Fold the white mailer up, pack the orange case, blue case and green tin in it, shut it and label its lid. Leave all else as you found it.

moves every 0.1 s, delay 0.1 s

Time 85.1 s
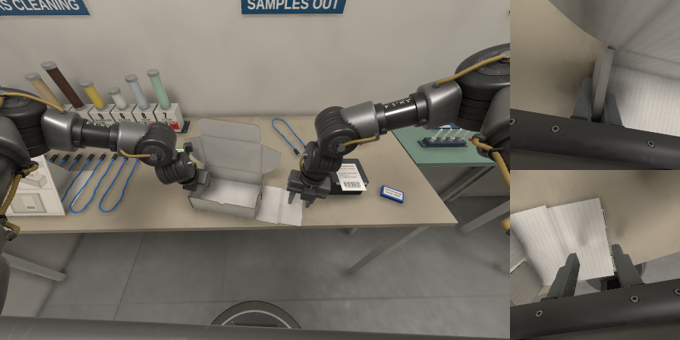C550 R531640333490600502598510480045e589538323 L450644358509588547598500481009e389553321 E502549

hold
hold
R500512501 L500513500
R501522501 L500514500
R501524501
R500518502
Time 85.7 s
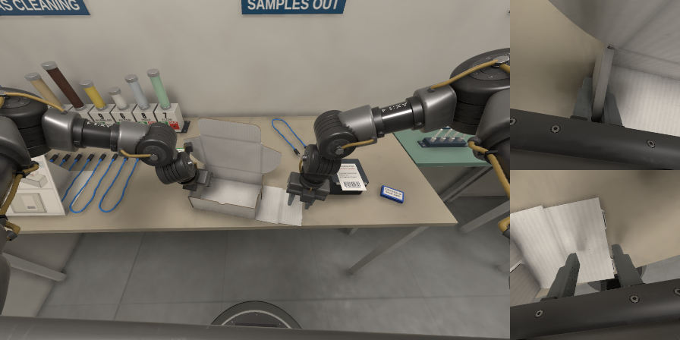C550 R531643333490600502598510480045e589541323 L450644358509588547598500481009e389553321 E502549

R497511503
R494505503
R492504504
R490503504
R491502504
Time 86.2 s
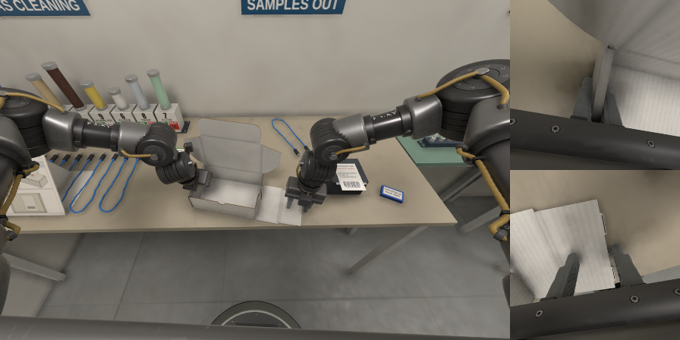C550 R531648333492600502598508480046e586544324 L450644358509588547598501481009e389554321 E502549

R495500503
R495498503
R495495503
R494487503501500507500e513491495
R492479504502500512500
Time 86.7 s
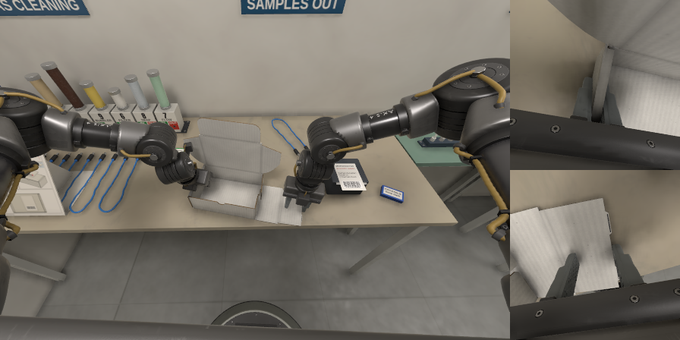C550 R529647334492600502598508480046e585544324 L450644358509588547598501481009e389553321 E502549

R487473505503500517500
R483472506504500519500
R478474507504500519500
R476477507504500519500
R481487506503500513500
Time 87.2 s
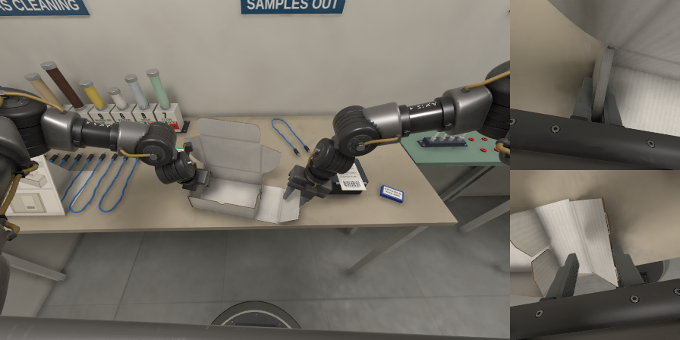C550 R525634334469595506593532481047e600540319 L450644358509588547598501481009e388553321 E502549

R489497504
hold
R496503503 L499514500
hold
R500500502503501504500
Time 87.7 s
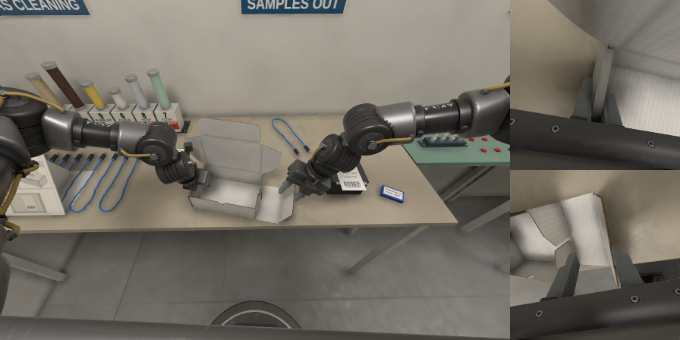C550 R522630335459591509589542482046e604541317 L450644358509588547598500481009e389553321 E502549

R507495501508503509500
R516499499512505513500
R525511496514507514500
R525525496513507514500
R518535498510506514500e542555459
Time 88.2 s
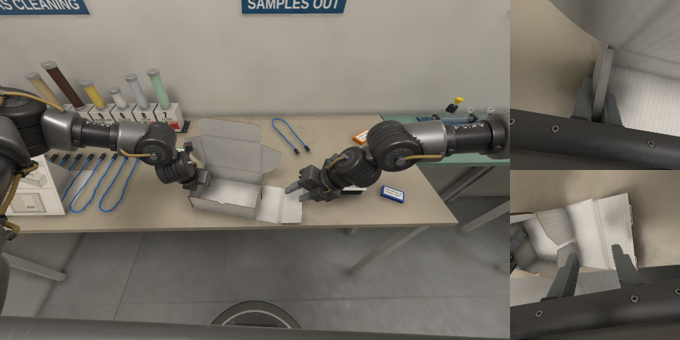C550 R527630334448582524581556484045e620549308 L450644358509588547598500481009e389553321 E502549

R503531501507504512500e520543475
R485518502504502508500e499527496
R471505504e482514514
R464500507
R468495508499499500500
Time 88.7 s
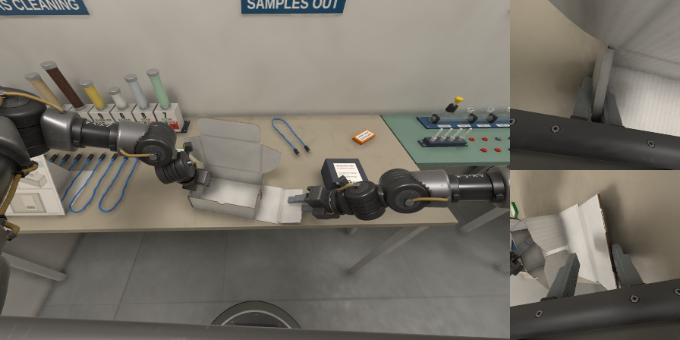C550 R526641333437569536569571486045e628567299 L450644358509588547598500481009e388553321 E502549

R479488506497498500500
R486479505497497501500
R487472504497497501500
R481467506
R473466508498498500500e478470519
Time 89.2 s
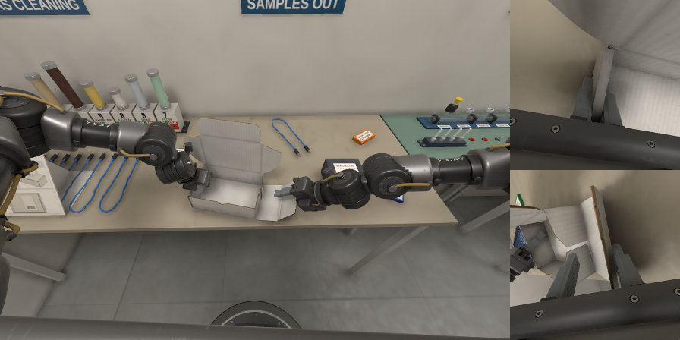C550 R516634335435569532569571486046e620562307 L450644358509588547598500481009e388553321 E502549

R467470509498498500500e471471522
R462475510498498500500e465475523
R459484510499500500500e461485523
R457493511501502500500e458494521
R462509510501502498500e458503520
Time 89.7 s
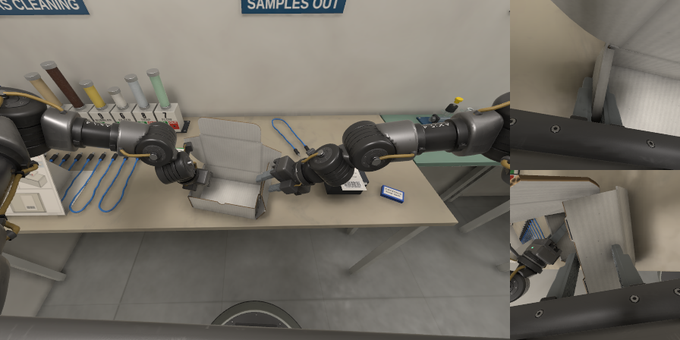C550 R500620338434570528569571486045e605550317 L450644358509588547598500481009e389553321 E502549

R472524508500501494500
R491520504
R512498498500500499500
R537483493499500503500
R559481488498498505500e569493467
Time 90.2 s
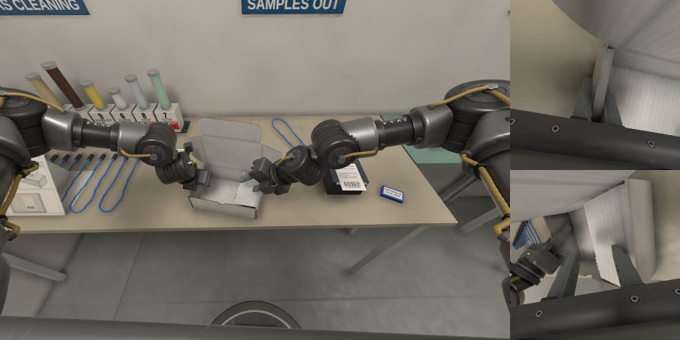C550 R492623340439573530573567486045e594550322 L450644358509588547598500481009e389553321 E502549

R570492487497497505500e579502455
R571506487497496504500e572509451
R562522489497497502500e557515454 Le501508501
R547536492497497501500
R523541496
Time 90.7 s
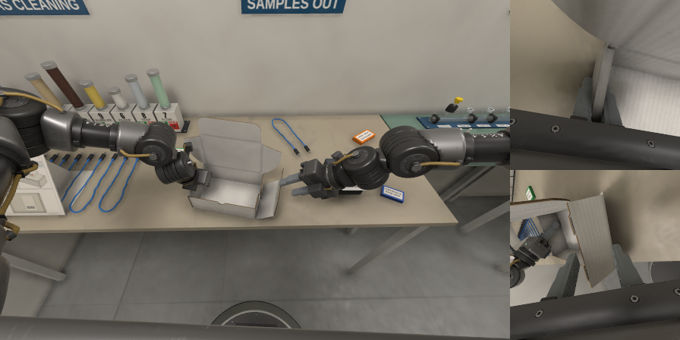C550 R522621334433570525569571486045e626551303 L450644358509588547598500480009e388553321 E502549

R496539502
R474523507
R460501510500501499500
R454487512502503497500e460488535
R453486512503504493500e449481539
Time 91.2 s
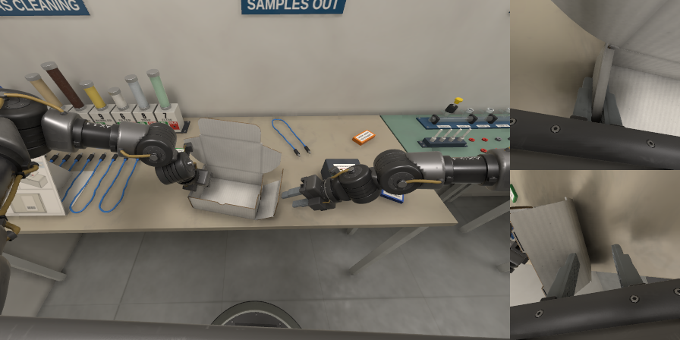C550 R520635334433570523569571486045e623561304 L450645358509588547598500481009e388554321 E502549

R455494511502504484500e429471545
R459501510500504472500e401466548
R466506510499504462500e375458541
R475508511499503455500
R485507514500503454500
